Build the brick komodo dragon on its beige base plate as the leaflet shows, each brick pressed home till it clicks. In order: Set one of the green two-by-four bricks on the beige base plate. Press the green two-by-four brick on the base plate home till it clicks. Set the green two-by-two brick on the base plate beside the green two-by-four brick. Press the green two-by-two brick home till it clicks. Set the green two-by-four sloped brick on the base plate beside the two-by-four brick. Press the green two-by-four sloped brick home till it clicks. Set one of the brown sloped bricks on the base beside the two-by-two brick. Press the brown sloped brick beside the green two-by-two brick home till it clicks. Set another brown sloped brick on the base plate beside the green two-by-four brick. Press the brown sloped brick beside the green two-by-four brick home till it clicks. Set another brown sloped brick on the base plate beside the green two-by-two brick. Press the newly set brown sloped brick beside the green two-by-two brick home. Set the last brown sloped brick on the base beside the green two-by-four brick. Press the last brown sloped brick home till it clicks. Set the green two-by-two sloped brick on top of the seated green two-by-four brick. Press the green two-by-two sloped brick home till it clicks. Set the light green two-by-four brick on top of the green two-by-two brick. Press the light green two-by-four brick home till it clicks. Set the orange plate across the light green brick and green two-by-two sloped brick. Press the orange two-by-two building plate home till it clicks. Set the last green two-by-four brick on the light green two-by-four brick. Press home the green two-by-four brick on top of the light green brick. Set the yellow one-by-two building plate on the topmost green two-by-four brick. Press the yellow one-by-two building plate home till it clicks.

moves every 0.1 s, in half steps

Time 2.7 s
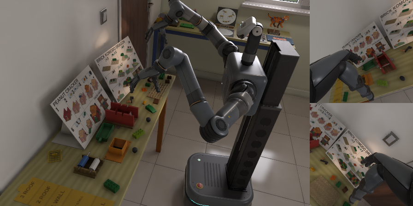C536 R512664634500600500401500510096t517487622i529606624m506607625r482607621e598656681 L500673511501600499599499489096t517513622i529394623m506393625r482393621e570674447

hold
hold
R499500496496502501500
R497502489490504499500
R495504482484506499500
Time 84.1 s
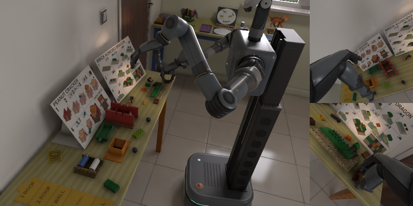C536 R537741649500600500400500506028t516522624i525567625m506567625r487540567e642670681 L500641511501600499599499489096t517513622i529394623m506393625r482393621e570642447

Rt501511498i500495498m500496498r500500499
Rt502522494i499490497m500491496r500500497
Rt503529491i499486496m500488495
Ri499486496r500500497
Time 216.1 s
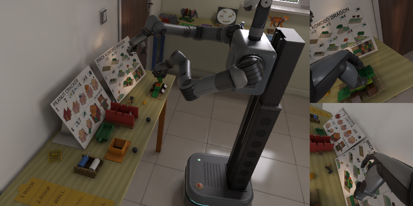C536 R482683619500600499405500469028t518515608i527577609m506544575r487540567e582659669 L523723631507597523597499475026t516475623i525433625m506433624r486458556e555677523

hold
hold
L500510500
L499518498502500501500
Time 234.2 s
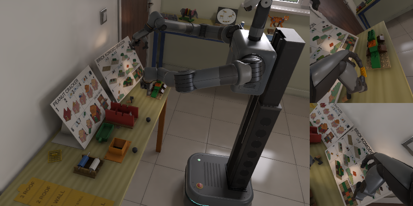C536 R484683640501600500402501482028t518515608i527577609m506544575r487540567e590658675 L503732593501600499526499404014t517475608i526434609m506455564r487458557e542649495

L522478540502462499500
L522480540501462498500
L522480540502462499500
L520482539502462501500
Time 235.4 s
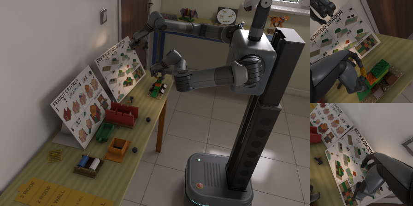C536 R484683640501600500402501482028t518515608i527577609m506544575r487540567e590657675 L517721619502600503590499457014t517475608i526434609m506455564r487458557e545661515

L521496542500462500500
L522504540500462500500e521508569
L519514535502466501500e523508563
L512522522501474502500
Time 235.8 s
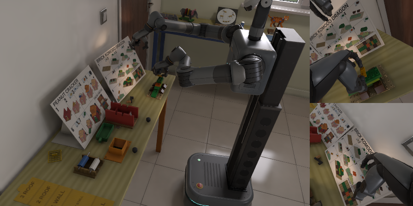C536 R484683640501600500402501482028t518515608i527577609m506544575r487540567e590657675 L521723628502600504599499483014t517475608i526434609m506455564r487458557e550663530

L506526508499484502500
L502516501500492500500
hold
L500500500
hold
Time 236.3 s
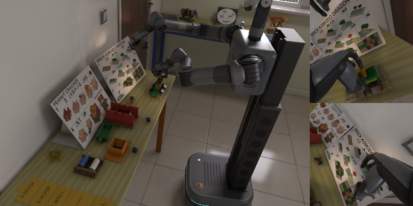C536 R484683640501600500402501482028t518515608i527577609m506544575r487540567e590657675 L522726628501600504599499488014t517475608i526434609m506455564r487458557e552665533

L501500498502500501500
L500504494509498497500
L498508491516498494500
L498508491514498496500
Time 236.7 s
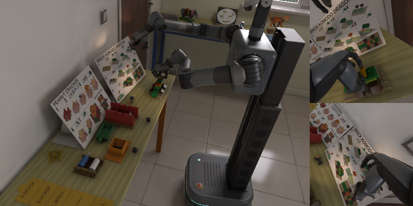C536 R484683640501600500402500482028t518515608i527577609m506544575r487540567e590657675 L522727627503599510599498489014t517475608i526434609m506455564r487458557e551667529

L499504496
L500506500
L499508502
L500510500
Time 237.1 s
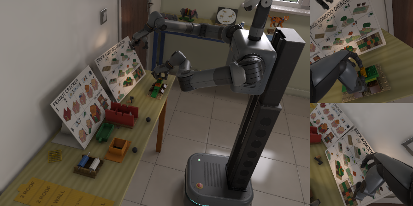C536 R484683640501600500402501482028t518515608i527577609m506544575r487540567e590657675 L521728627504599513599498490014t517475608i526434609m506455564r487458557e551668528

L500510500
hold
hold
hold
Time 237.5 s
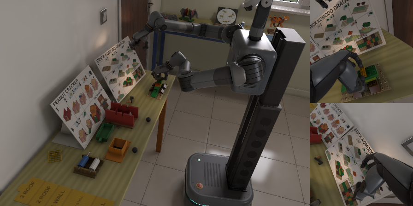C536 R484683640500600500402500482028t518515608i527577609m506544575r487540567e590657675 L521729627504599513599498490014t517475608i526434609m506455564r487458557e552668528

L500502500
L500500500
L502500501498500501500t502494498i499508496r500499500
L502500501496502501500
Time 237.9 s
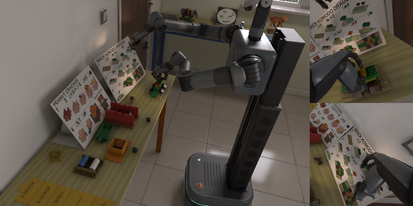C536 R484683640501600500402501482028t518515608i527577609m506544575r487540567e590657675 L521729627503599512599498490014t517475608i526434609m506455564r486457557e552668528

hold
L500502500
L498502499500498500500
L499502498500496500500
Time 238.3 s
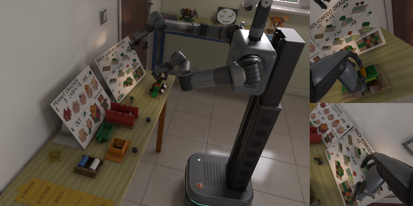C536 R484683640500600500402501482028t518515608i527577609m506544575r487540567e590657675 L521729627503599511599498490014t517475608i526434609m506455564r486457557e552668529

L499502498500500500500
L502502499500504500500
L504502499500502500500
L503502503500496500500
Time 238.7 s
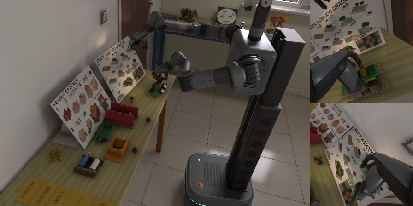C536 R484683640501600500402501482028t518515608i527577609m506544575r487540567e590657675 L522729627503599511599498489014t517475608i526434609m506455564r486457557e552668529

L499502504500498500500
L497502503500504500500
L496502499
L497502497500500500500
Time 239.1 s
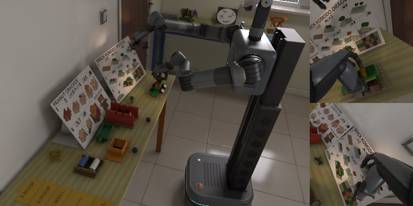C536 R484683640500600500402500482028t518515608i527577609m506544575r487540567e590657675 L521729627504599511599498488014t517475608i526434609m506455564r486457557e552668529

L499502498
L501502498500498500500
hold
L500506500
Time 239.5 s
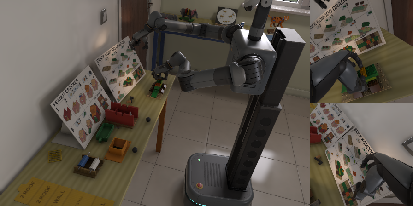C536 R484683640501600500402501482028t518515608i527577609m506544575r487540567e590657675 L521729627503599511599498489014t517475608i526434609m506455564r486457557e552668529

L500508500
hold
L500506500
hold
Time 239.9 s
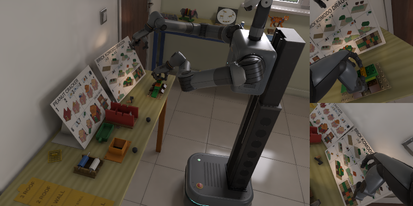C536 R484683640500600500402500482028t518515608i527577609m506544575r487540567e590657675 L521730627503599511599498489014t517475608i526434609m506455564r486457557e552669529

hold
L500502500
L500500500t502495498i500506498
Lt501498499i500502499
Lt500501500i500499500
Lt500502500
Lt500503500i500498500
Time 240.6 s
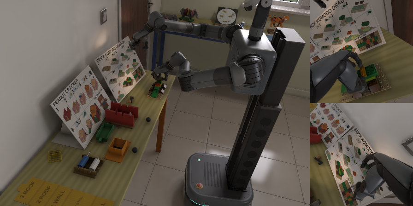C536 R484683640501600500402501482028t518515608i527577609m506544575r487540567e590657675 L521730627504599511599498489016t517477608i526433609m506455564r486457557e552669529

Lt500503500i500497500
Lt500504500i500495500m500501503r500501503
Lm500501507r500501505
Lt500501500i500497500m500501507r500501505
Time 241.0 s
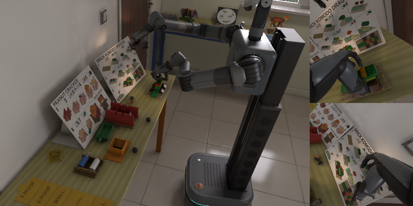C536 R484683640501600500402501482028t518515608i527577609m506544575r487540567e590657675 L521730627504599511599498489022t517481608i526428609m506457569r487458561e552669529

Lm500500506r500501505
L500498500m500500504r500501504
L502490501498500499500m500500503r500501504e495490503
L502484501e493486502
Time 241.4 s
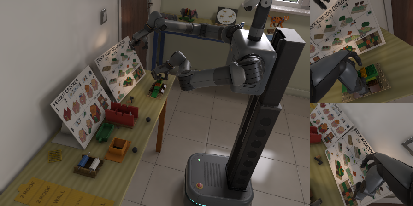C536 R484683640501600500402501482028t518515608i527577609m506544575r487540567e590657675 L522728627504599510599497489022t517480608i526427609m506457574r487459566e552668529

L502482501496500501500
L501484502491500503500t500497500i500503500
L501490502486500504500t500491500i499508500
L501496502484500504500i499507500
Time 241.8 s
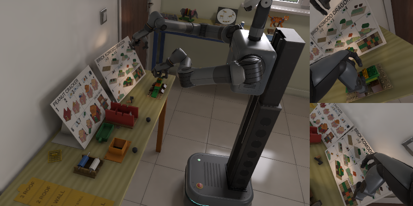C536 R484683640501600500402501482028t518515608i527577609m506544575r487540567e590657675 L522726628502600503599499489014t517475608i526432609m506457574r487460567e552665532

L499498502t500498499i500501499r500500499
Lt500504500i500502500r500501500
Lt500501500i500505500
Lt500498500i500504500r500500501
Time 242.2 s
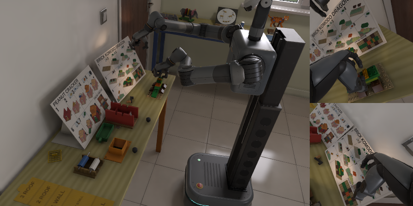C536 R484683640501600500402501482028t518515608i527577609m506544575r487540567e590657675 L522725628501600500599499489012t517475608i525437609m506457574r487460567e552664534

Lt500496500i499505500
Lt500496500i500505500
Lt500496500
Lt500497500i500505500
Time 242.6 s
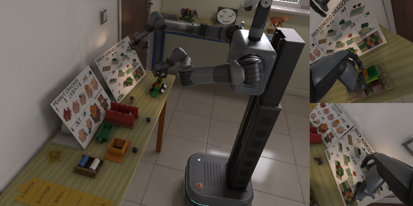C536 R484683640501600500402501482028t518515608i527577609m506544575r487540567e590657675 L522726628501600500599499489004t517470608i525442609m506457574r487460567e552664534

Lt500497500i500505500
Lt500497500i500505500
Lt500496500i500505500
Lt500496500
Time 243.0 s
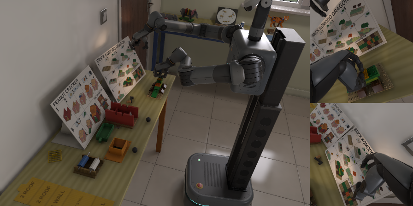C536 R484683640501600500402501482028t518515608i527577609m506544575r487540567e590657675 L522726628501600500599499489000t517466608i524448609m506457574r487460567e552665534

Lt500495500
Lt500495500
L500510500t500495500
L500520500t500495500
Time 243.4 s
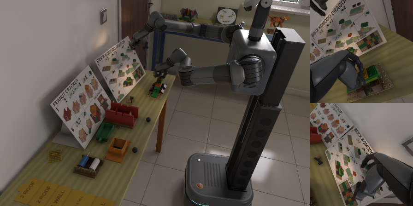C536 R484683640501600500402501482028t518515608i527577609m506544575r487540567e590657675 L522727628501600500599499489000t517461608i524449609m506457574r487460567e552665534

L502524501t501498499i500503499r500500499
L500524500t501499498m500500498r500500497
L499532498498500499500t501497498i499505497m500500497e503500503
L501536498t501494498i499507497m500500497r500500497e501494504
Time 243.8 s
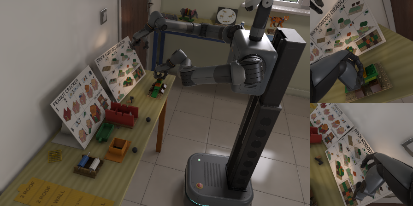C536 R485682639500600500402500482028t518515608i527577609m506544575r487540567e590657675 L522729628500600501599500489000t517460605i524451607m506457572r487460564e553665535

L499534498m500500497r500500497e503502505
L499532498m500500497r500500497e504508501
L499520498m500500497r500500497e498494499
L499508498m500500497r500500497e495488503
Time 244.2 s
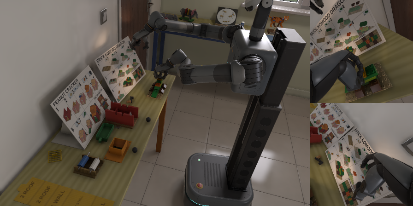C536 R485683640500600500402500482028t518515608i527577609m506544575r487540567e590657675 L522728628501600501599499489000t516460605i524451607m506457568r487460561e552663535

L499496498m500500497
L499486498m500500497r500499498
L501472498t502494498m500500497r500499498
L502466499m500499498
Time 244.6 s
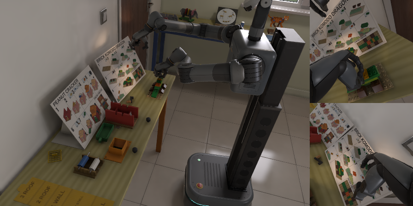C536 R484683640501600500402501482028t518515608i527577609m506544575r487540567e590657675 L522724628501600500599499489000t516460607i524451608m506456564r487459558e551661535

L500478500i500505497r500499499
L500494500
L500500500r500499499
hold
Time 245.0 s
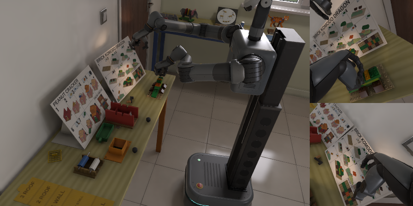C536 R484683640501600500402501482028t518515608i527577609m506544575r487540567e590657675 L522723628501600500599499489000t516460607i524451608m506456564r486458556e550660535

hold
Lt501499500i500500499m500499499
Lm500500502r500500502
Lt501499499i500500499m500501503r500501503
L500490500t500502500i500497500m500501504r500501503
L501474498t500512501i501486501m500500505r500501505
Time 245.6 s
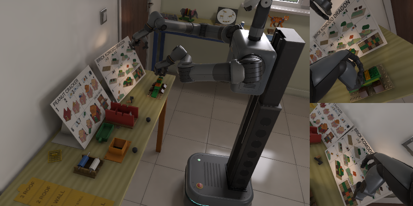C536 R484683640501600500402501482028t518515608i527577609m506544575r487540567e590657675 L522722628501600500599499489000t516461607i524449608m506456567r487458559e550660535

L498462485500506494500t500521501i502477501m500500506r500501506
L494458463497516482500t501520501i502480500m500500506r500500506
L492464443495522475500i501486500m500500505r500501504e471474431
L491476431495526475500t501506500
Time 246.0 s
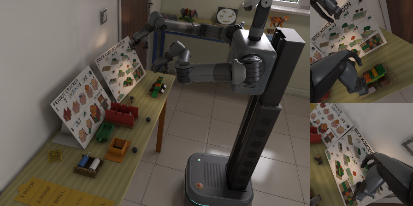C536 R484683640501600500402500482028t518515608i527577609m506544575r487540567e590657675 L521714621511599497597488479025t517482608i527425609m506456574r487459566e546656525

L492486422494526479500t500502499i500498500m500500501
L491492418493528481500
L491496410494530486500
L493500406497532491500
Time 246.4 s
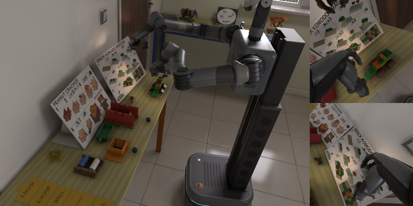C536 R484683640501600500402500482028t518515608i527577609m506544575r487540567e590657675 L519711602523597490588475459028t517484608i527423609m506456575r487460567e543654506

L494504402499532498500e507492400
L494504402503532505500e515488394
L494508407507530511500e526492391
L498512416511528514500
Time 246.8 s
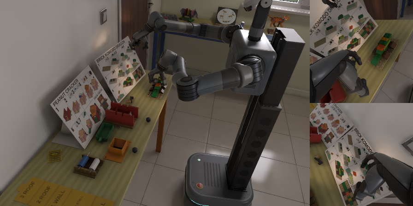C536 R484683640501600500402501481028t518515608i527577609m506544575r487540567e590657675 L518712581516598487576479439028t517484607i527423609m506456575r487460567e546652483

L498518424514526515500
L498528430516524515500
L500532446514520515500
L501532469512514510500
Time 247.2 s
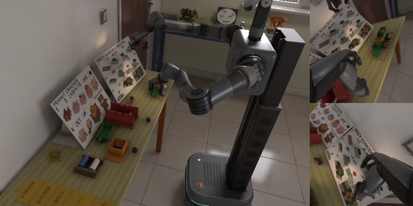C536 R484683640501600500402501481028t518515608i527577609m506544575r487540567e590657675 L517718567503600496566495425028t517484607i527423609m506456575r487460567e556654464

L502522488507508504500
L501510498503504503500
hold
hold
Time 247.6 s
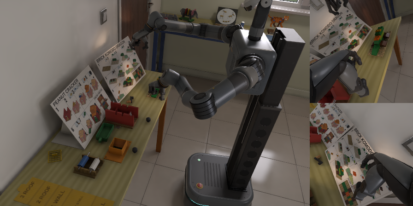C536 R484683640501600500402501482028t518515608i527577609m506544575r487540567e590657675 L517721566500600500562500422028t517484607i527423609m506456575r487460567e559656462

hold
hold
hold
hold
